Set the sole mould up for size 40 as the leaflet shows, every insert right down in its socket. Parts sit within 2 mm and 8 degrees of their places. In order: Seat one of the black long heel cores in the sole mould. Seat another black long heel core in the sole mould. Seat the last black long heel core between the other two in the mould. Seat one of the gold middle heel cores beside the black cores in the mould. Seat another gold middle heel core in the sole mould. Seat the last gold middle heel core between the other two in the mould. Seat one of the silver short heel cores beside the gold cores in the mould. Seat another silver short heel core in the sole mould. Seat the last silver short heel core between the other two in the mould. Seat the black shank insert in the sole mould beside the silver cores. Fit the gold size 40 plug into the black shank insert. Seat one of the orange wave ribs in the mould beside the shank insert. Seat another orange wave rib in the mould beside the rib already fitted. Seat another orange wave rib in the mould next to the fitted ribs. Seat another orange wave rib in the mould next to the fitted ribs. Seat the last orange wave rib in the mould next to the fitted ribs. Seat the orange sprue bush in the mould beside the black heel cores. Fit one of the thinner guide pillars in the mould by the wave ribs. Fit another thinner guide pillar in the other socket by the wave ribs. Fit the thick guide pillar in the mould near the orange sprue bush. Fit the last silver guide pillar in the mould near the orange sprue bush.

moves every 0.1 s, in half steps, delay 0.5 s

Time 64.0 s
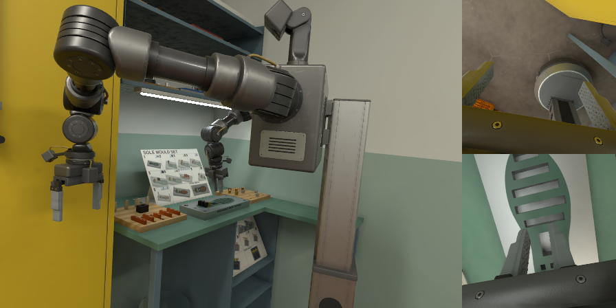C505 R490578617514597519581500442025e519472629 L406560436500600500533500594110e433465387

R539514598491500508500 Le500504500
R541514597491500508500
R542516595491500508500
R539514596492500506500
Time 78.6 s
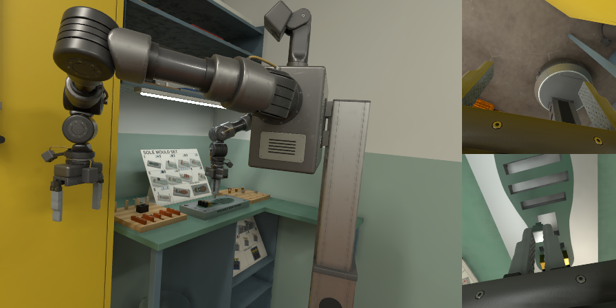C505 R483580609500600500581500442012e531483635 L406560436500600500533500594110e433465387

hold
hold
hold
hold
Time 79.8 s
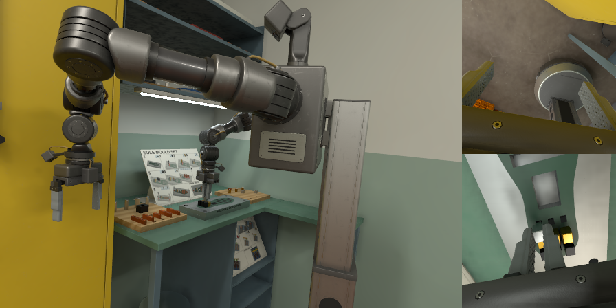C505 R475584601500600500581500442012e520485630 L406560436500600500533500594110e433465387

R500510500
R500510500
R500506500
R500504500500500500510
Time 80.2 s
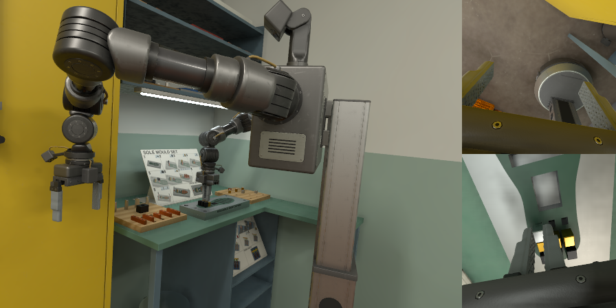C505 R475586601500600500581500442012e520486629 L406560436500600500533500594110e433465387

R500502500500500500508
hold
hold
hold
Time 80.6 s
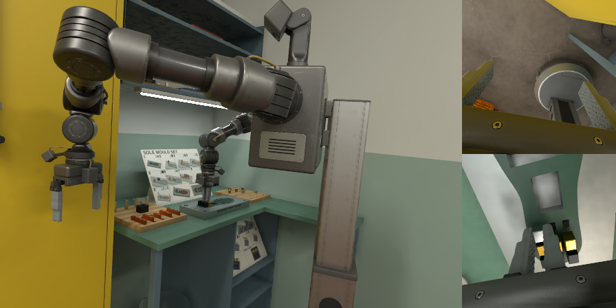C505 R475588601500600500581500442012e519488629 L406560436500600500533500594110e433465387

hold
hold
hold
R500490500
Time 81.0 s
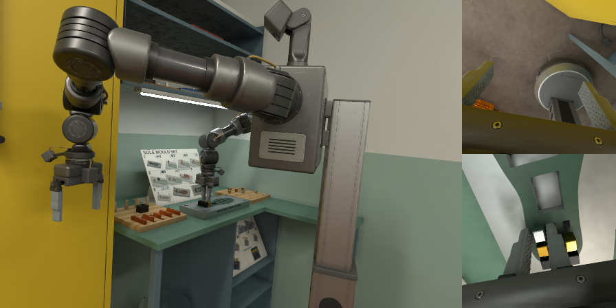C505 R475588601500600500581500442020e519488629 L406560436500600500533500594110e433465387

R502478501
R507470510
R518472524502500499500
R536482550505500497500
R551492569505500495503
R561500584506500493500
R563500586508500494500e562484524
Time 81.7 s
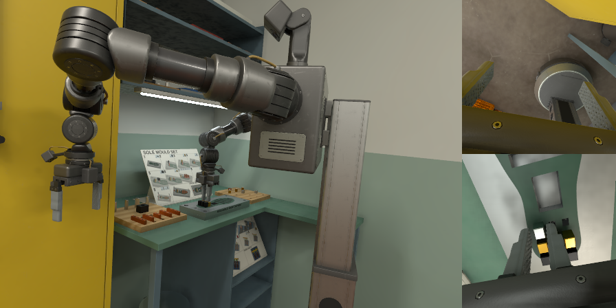C505 R475586601500600500581500442020e520487629 L406560436500600500533500594110e433465387

R561500584508500494500
R559498583507500496500
R559498583507500496500
R561500584508500494504
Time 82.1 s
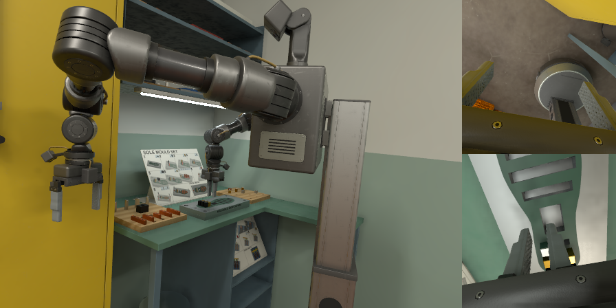C505 R483583611502600503581500442021e527484633 L406560436500600500533500594110e433465387

R561500584508500494500
R561500584508500494500
R559500583507500496500e544494506
R559500583507502496500e545494504
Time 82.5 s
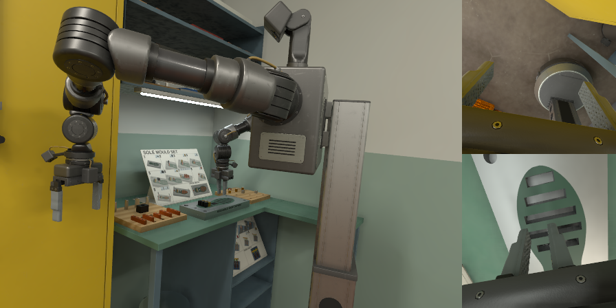C505 R495583628505600508581500442023e539482637 L406560436500600500533500594110e433465387

R561500584507502496500e543494504
R562502582508500494500e537498502
R559502583508500494500
R559504583508500494500
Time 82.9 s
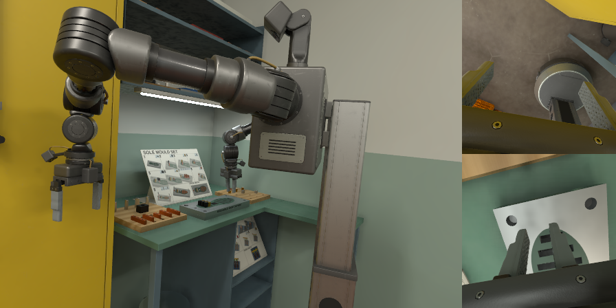C505 R507583645509599513581500442027e550482639 L406560436500600500533500594110e433465387

R561506584507500496500
R561504584509500496500
R561504584509500496500
R559504583508500494500
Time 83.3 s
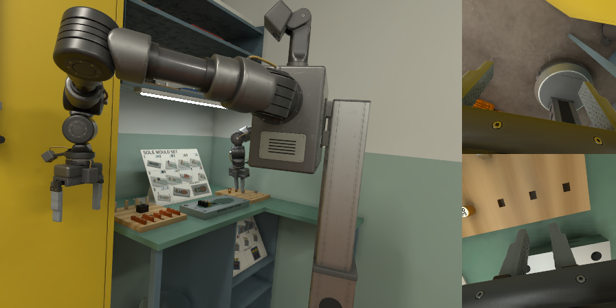C505 R520583664513598518581500441027e560481640 L406560436500600500533500594110e433465387

R559506583508500494500
R556504580508500494500
R547504563507500496500
R528502539
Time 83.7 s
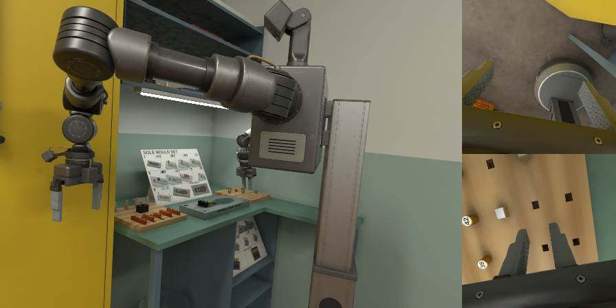C505 R533584681516596523581500441027e564482640 L406560436500600500533500594110e433465387

R513500518
hold
hold
hold
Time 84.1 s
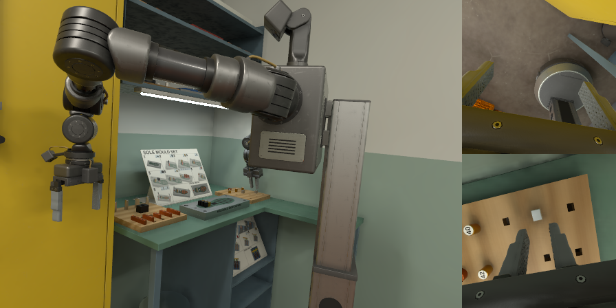C505 R543585695520594526581500441027e564484640 L406560436500600500533500594110e433465387

hold
hold
hold
R499500498
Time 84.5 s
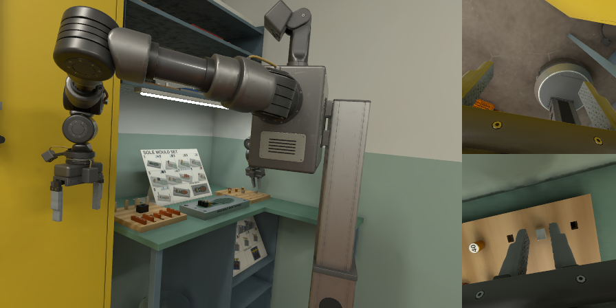C505 R545585698520594528581500441027e563485640 L406560436500600500533500594110e433465387

hold
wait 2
R502512501
R504524501
R504530501
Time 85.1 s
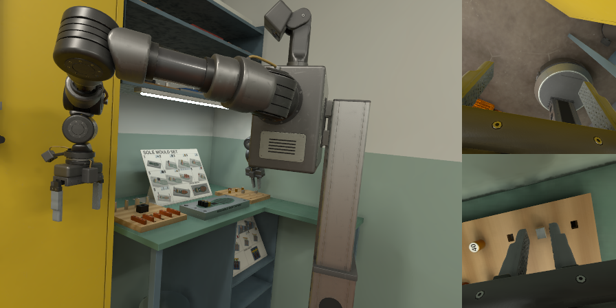C505 R545585698520594528581500441027e563485640 L406560436500600500533500594110e433465387

R500524500
R500516500
hold
R500500500
R500498500500500500473
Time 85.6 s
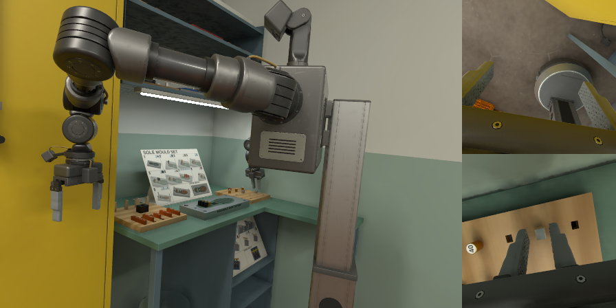C505 R546588698520594528581500441027e562487640 L406560436500600500533500594110e433465387

hold
hold
hold
R500496500
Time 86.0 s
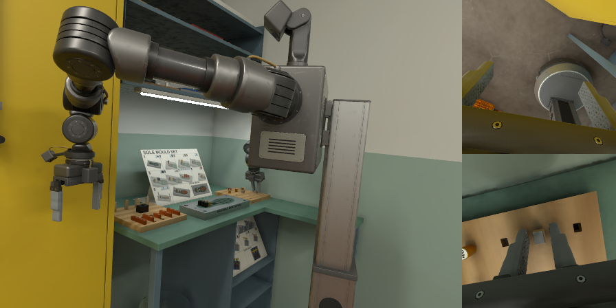C505 R546591698520594528581500441027e561488640 L406560436500600500533500594110e433465387

R500478500
R500460500
R501448498
R499450496
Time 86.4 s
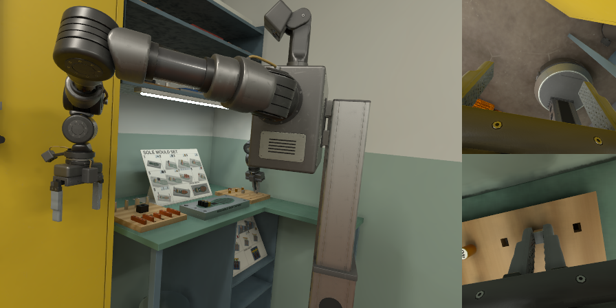C505 R546591698520594527581500441012e561488640 L406560436500600500533500594110e433465387

R493466488
R483486472
R466498445
R452500420
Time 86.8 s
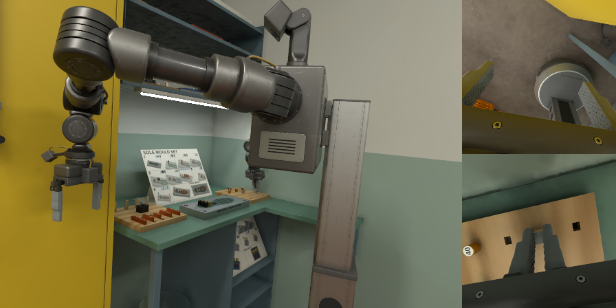C505 R545587698520594528581500441012e563486640 L406560436500600500533500594110e433465387

R441500406
R440500402
R440500402e468498501
R440500402e458498501
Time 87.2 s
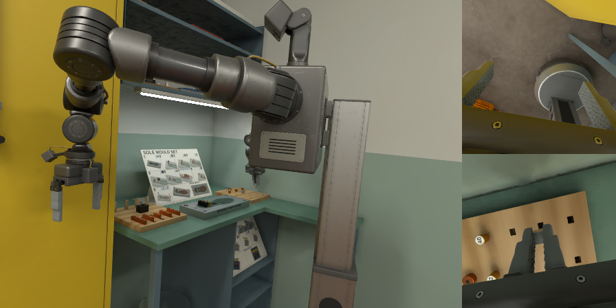C505 R544580696520594528581500441012e566482640 L406560436500600500533500594110e433465387

R440500404e448496500
R440500402
R440500402
R440500402
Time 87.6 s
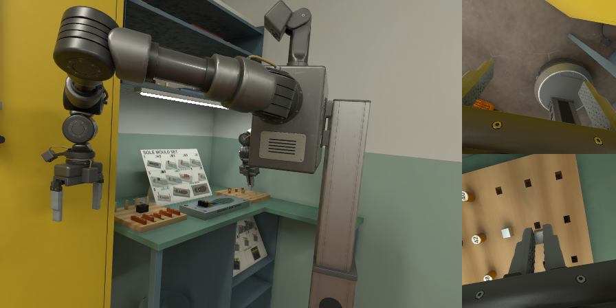C505 R534580679520594528581501441012e566482640 L406560436500600500533500594110e433465387

R440502402e416494489
R440500404e405492481
R442500405e399486475
R442500403e399492469
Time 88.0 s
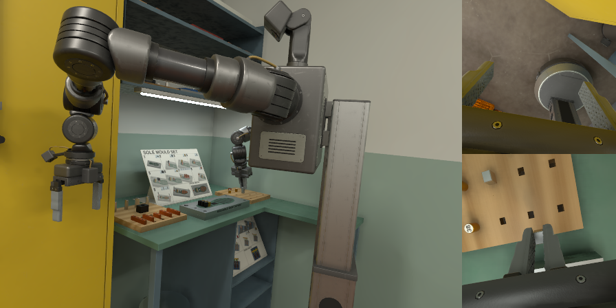C505 R522580660520594528581501441012e558481640 L406560436500600500533500594110e433465387

R442500405e400488465
R440498402e396490456
R442500405e400492451
R440498404e394484441
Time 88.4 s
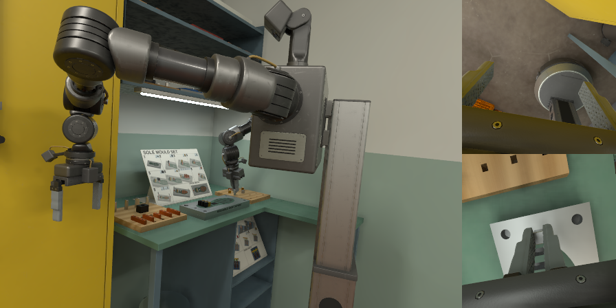C505 R510580641520594528581501441012e542481638 L406560436500600500533500594110e433465387

R442504405e400496434
R443508407e411506433
R458512428e434514446
R472512453
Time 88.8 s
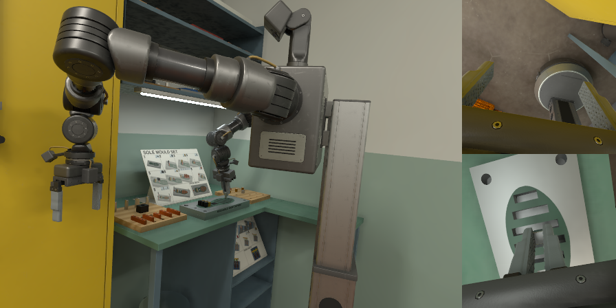C505 R498581621520594528581500441012e522479631 L406560436500600500533500594110e433466387

R489508480
hold
hold
R500500500
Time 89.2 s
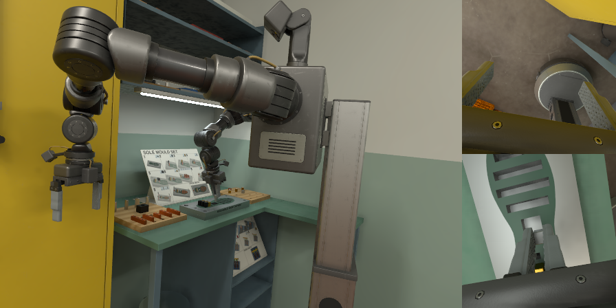C505 R487581602520594528581500441012e502478618 L406560436500600500533500594110e433465387

hold
hold
hold
R501502502
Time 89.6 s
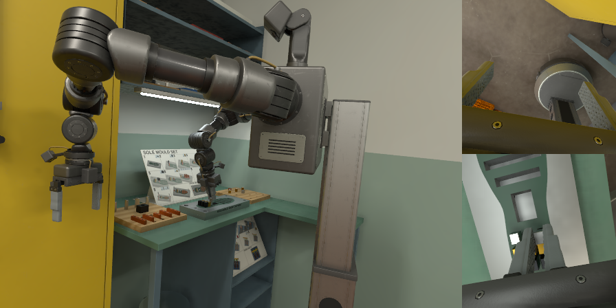C505 R483583596520594528581500441012e497479614 L406560436500600500533500594110e433465387

R501504504
R499506502
R500508500
R500510500
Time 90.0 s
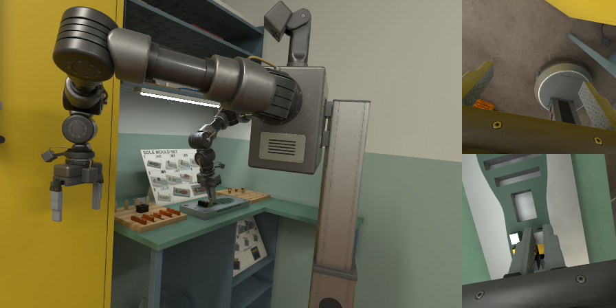C505 R483583596520594528581500441012e497479614 L406560436500600500533500594110e433465387

R500510500
R500510500
R500510500
R500510500
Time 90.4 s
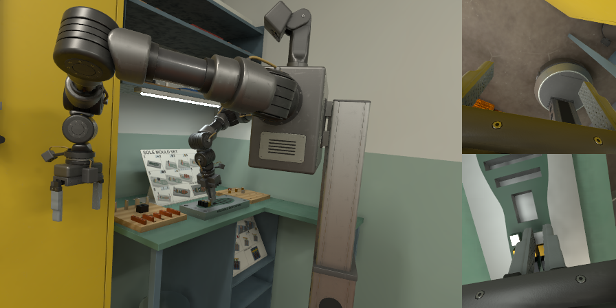C505 R483584596520594527581500441012e497480614 L406560436500600500533500594110e433465387

R500510500
hold
R500504500500500500510
R500502500500500500508
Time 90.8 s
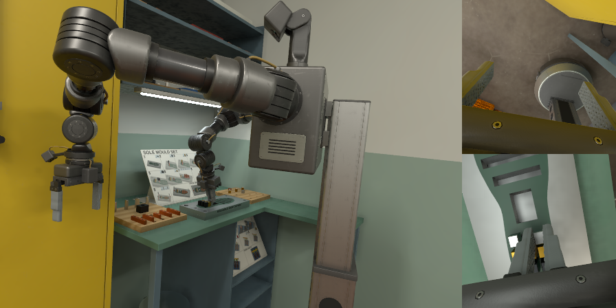C505 R483586596520594528581500441012e497481613 L406560436500600500533500594110e433465387

hold
hold
hold
hold
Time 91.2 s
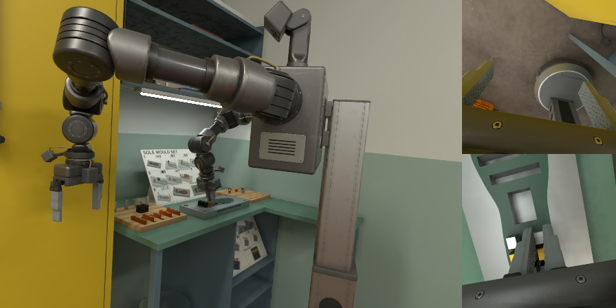C505 R483588596520594528581500441012e497483613 L406560436500600500533500594110e433465387

R500490500
R501480502
R505466512
R513458529498500501500
R525462557495500503500
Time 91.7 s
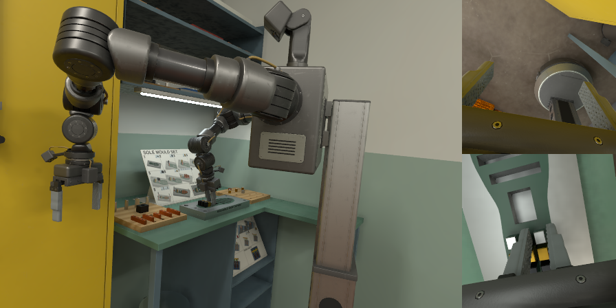C505 R483588596520594528581500441020e496483613 L406560436500600500533500594110e433465387

R537472583492500506503
R545486598492500506500e603476571
R546494600492500506500e607484564
R543498597492500506500e602492552
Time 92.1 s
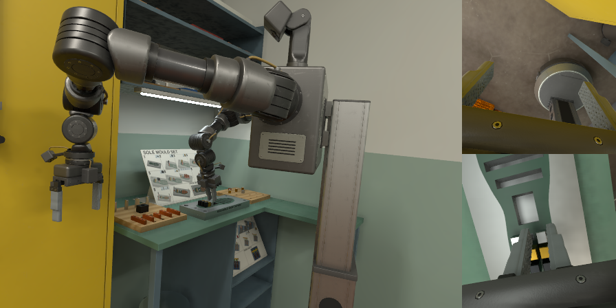C505 R484583598520594528581500441020e498480614 L406560436500600500533500594110e433465387

R544500596492500506503
R544498596492500506500e609510541
R544500596492500506500
R545502598492500506500
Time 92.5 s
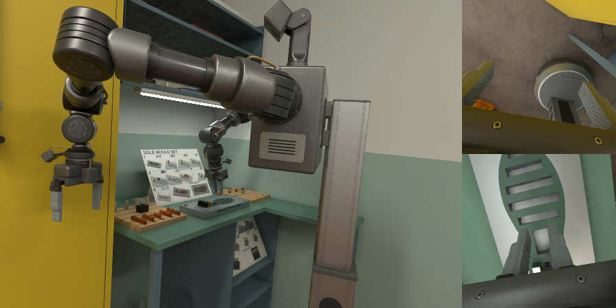C505 R491578614516596523581500441023e513475626 L406560436500600500533500594110e433465387

R543506597492500506500e585516516 Le500502500
R543508597493500509500
R543512597494500507500
R543514597492500506500
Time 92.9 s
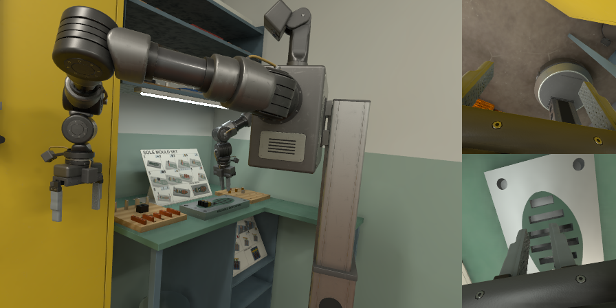C505 R499578633513598517581500441026e534474636 L406560436500600500533500594110e433465387

R543516597492500506500
R543516597492500506500
R543516597494500507500
R543516597494500507500
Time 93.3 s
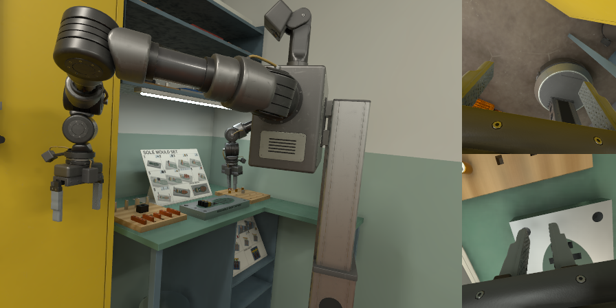C505 R509580655508599510581500441026e554478640 L406560436500600500533500594110e433465387

R542516593494500507500
R530510571495500505500
R518506547497500503500
R508502523
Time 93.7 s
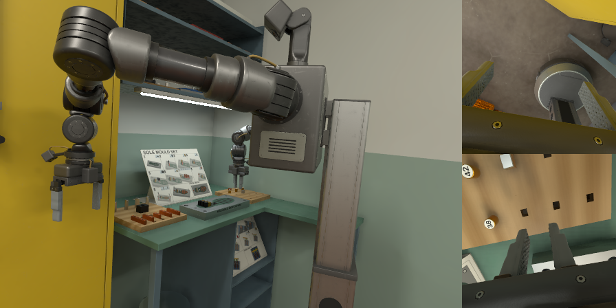C505 R516583672504600505581499441026e557480640 L406560436500600500533500594110e433465387

hold
hold
hold
hold
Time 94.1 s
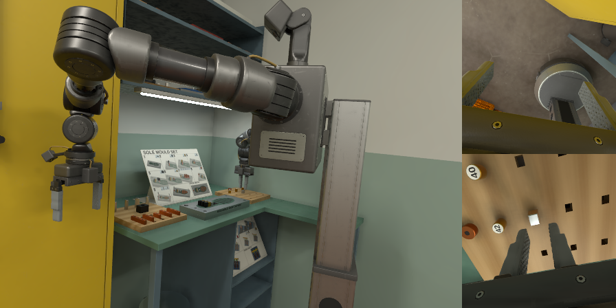C505 R524586689500600500581500442026e551486639 L406560436500600500533500594110e433465387

R500510500
R500520500500498500500
R500526500
R500522500
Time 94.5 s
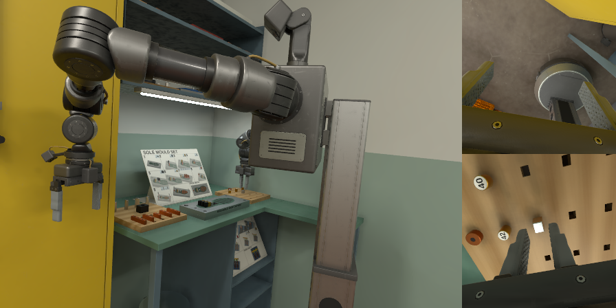C505 R524586690500600500581500442026e548488639 L406560436500600500533500594110e433465387

R500512500
R500504500
hold
R500500500500500500474
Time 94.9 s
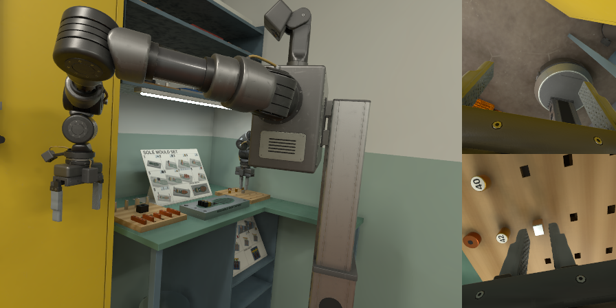C505 R524589690500600500582500442026e547490638 L406560436500600500533500594110e433465387

hold
R500500500
hold
R500498500
R500492500
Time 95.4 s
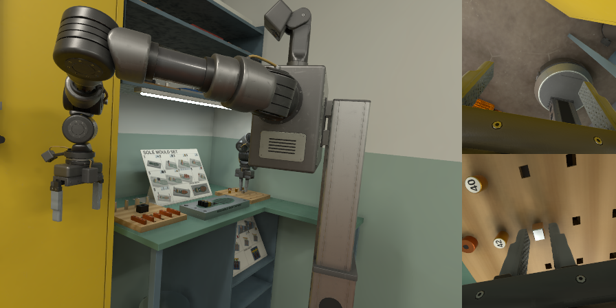C505 R524591690500600500582500442026e546491638 L406560436500600500533500594110e433465387

R500484500
R500472500
R501464498
R496460486
R487460471
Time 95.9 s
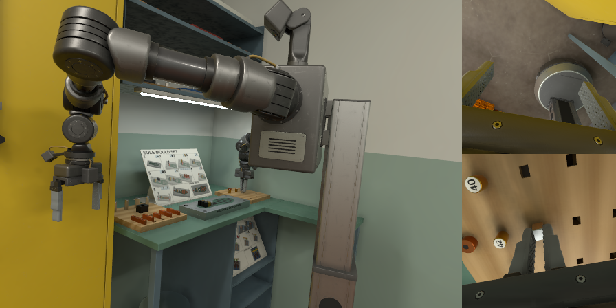C505 R524591690500600500582500442012e546492638 L406560436500600500533500594110e433465387

R472462444
R460462420
R453460403
R451460401
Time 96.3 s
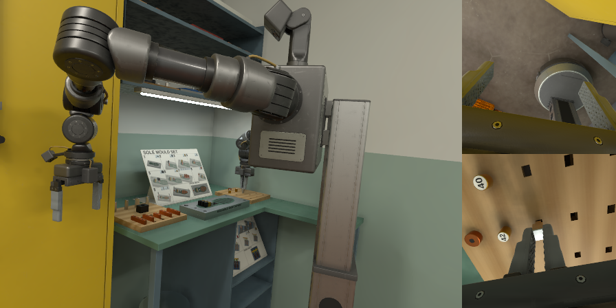C505 R524585690500600500582500442012e550486639 L406560436500600500533500594110e433465387

R451468401
R453478403498502499500
R453488403e487488501
R451496403
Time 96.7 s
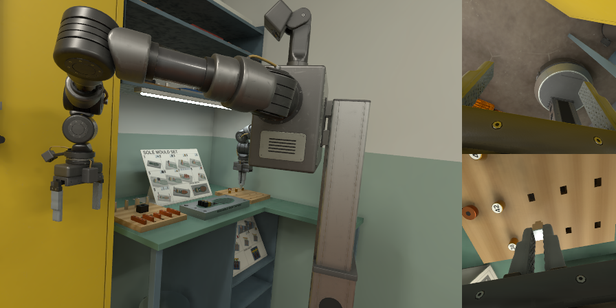C505 R519579681500600501582500442012e557480640 L406560436500600500533500594110e433465387

R451500401
R451500401
R453500403
R454500404
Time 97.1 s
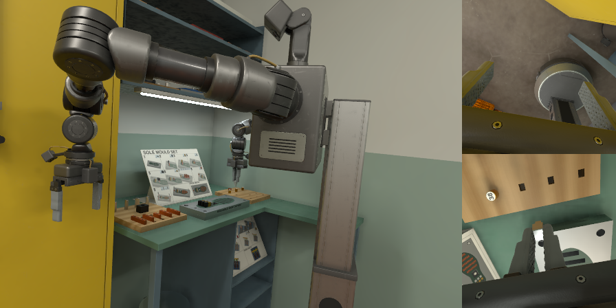C505 R510572662500600501581501442012e561477640 L406560436500600500533500594110e433465387

R454500404e440496493
R453500403
R453504403
R453512403
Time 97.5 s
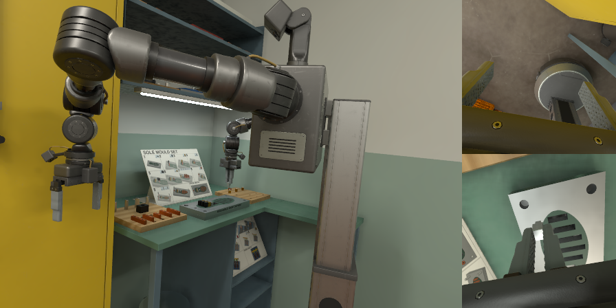C505 R500571642500600501581500442012e555476640 L406560436500600500533500594110e433465387

R452524405
R455534408
R466540428e430524470
R478540452
